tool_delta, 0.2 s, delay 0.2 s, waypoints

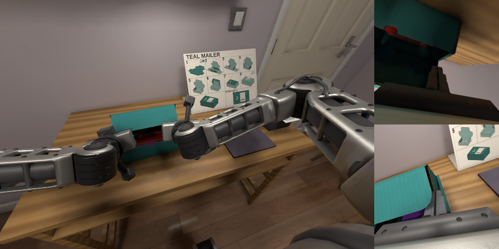R -39 315 363, -23 49 84, 97 7 23, 2. L -226 314 304, -30 49 82, -92 7 -38, 2. Base. Head -17 41. Camera 434, 0 66 75, 100 0 0

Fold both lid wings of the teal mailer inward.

R489501502500510500498 L512502503501490500498 B500500500 E501500
